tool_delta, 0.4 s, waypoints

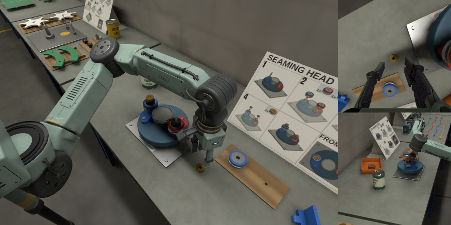R 94 506 309, -1 100 1, -31 -1 95, 50. Base. Camera 596, -1 72 70, 100 2 0

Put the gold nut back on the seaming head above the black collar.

R499496568501499483500 B500500500
